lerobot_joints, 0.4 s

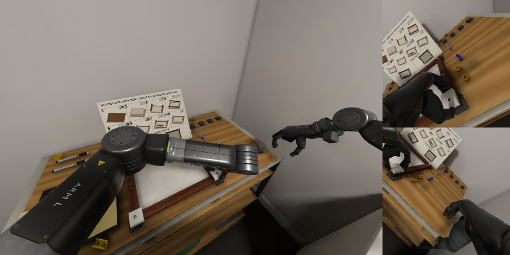R joints 92 74 -80 89 104 -62 -26, 522 -400 134, 0 1 -100, 79 61 1, 51, tips 15 14 124, 24 80 125, 7 80 126, -10 40 66, -22 39 59. L joints 95 -8 -97 87 58 -103 121, 460 -108 65, 0 0 -100, -88 -47 0, 40, tips 15 -18 124, 24 -73 125, 7 -73 125, -10 -41 62, -21 -40 56. Torso joints 227. Base. Head 0 30. Camera 136 -4 530, 81 0 -59, 0 -100 0
{"right_j1.pos": 92.2, "right_j2.pos": 73.6, "right_j3.pos": -80.3, "right_j4.pos": 88.7, "right_j5.pos": 104.3, "right_j6.pos": -62.0, "right_j7.pos": -26.1, "right_grip.pos": 53, "right_thumb_x.pos": 14.7, "right_thumb_y.pos": 13.6, "right_thumb_z.pos": 124.3, "right_index_x.pos": 24.1, "right_index_y.pos": 80.0, "right_index_z.pos": 125.1, "right_middle_x.pos": 6.5, "right_middle_y.pos": 79.9, "right_middle_z.pos": 125.7, "right_ring_x.pos": -9.6, "right_ring_y.pos": 40.4, "right_ring_z.pos": 65.5, "right_little_x.pos": -21.6, "right_little_y.pos": 39.4, "right_little_z.pos": 59.3, "left_j1.pos": 95.2, "left_j2.pos": -7.6, "left_j3.pos": -96.7, "left_j4.pos": 86.5, "left_j5.pos": 58.3, "left_j6.pos": -103.0, "left_j7.pos": 120.8, "left_grip.pos": 42, "left_thumb_x.pos": 15.1, "left_thumb_y.pos": -17.7, "left_thumb_z.pos": 124.2, "left_index_x.pos": 24.0, "left_index_y.pos": -72.8, "left_index_z.pos": 125.1, "left_middle_x.pos": 6.7, "left_middle_y.pos": -73.0, "left_middle_z.pos": 125.3, "left_ring_x.pos": -9.6, "left_ring_y.pos": -41.0, "left_ring_z.pos": 61.9, "left_little_x.pos": -21.5, "left_little_y.pos": -40.1, "left_little_z.pos": 56.0, "t1.pos": 227.2, "forward.pos": 0.0, "left.pos": 0.0, "turn_left.pos": 0.0, "pan.pos": -0.1, "tilt.pos": 30.0}

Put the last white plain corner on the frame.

{"right_j1.pos": 92.2, "right_j2.pos": 73.6, "right_j3.pos": -80.3, "right_j4.pos": 88.7, "right_j5.pos": 104.3, "right_j6.pos": -62.0, "right_j7.pos": -26.1, "right_grip.pos": 53, "right_thumb_x.pos": 14.9, "right_thumb_y.pos": 13.4, "right_thumb_z.pos": 124.3, "right_index_x.pos": 24.1, "right_index_y.pos": 80.2, "right_index_z.pos": 125.1, "right_middle_x.pos": 6.5, "right_middle_y.pos": 80.3, "right_middle_z.pos": 125.7, "right_ring_x.pos": -9.7, "right_ring_y.pos": 40.6, "right_ring_z.pos": 65.5, "right_little_x.pos": -21.5, "right_little_y.pos": 39.4, "right_little_z.pos": 59.4, "left_j1.pos": 94.9, "left_j2.pos": -7.4, "left_j3.pos": -96.7, "left_j4.pos": 86.2, "left_j5.pos": 58.7, "left_j6.pos": -102.6, "left_j7.pos": 119.6, "left_grip.pos": 27, "left_thumb_x.pos": 15.8, "left_thumb_y.pos": -21.8, "left_thumb_z.pos": 123.4, "left_index_x.pos": 23.8, "left_index_y.pos": -70.9, "left_index_z.pos": 124.8, "left_middle_x.pos": 6.6, "left_middle_y.pos": -71.1, "left_middle_z.pos": 124.8, "left_ring_x.pos": -9.7, "left_ring_y.pos": -41.1, "left_ring_z.pos": 61.9, "left_little_x.pos": -21.2, "left_little_y.pos": -40.1, "left_little_z.pos": 55.9, "t1.pos": 227.2, "forward.pos": 0.0, "left.pos": 0.2, "turn_left.pos": 0.0, "pan.pos": -0.2, "tilt.pos": 29.9}
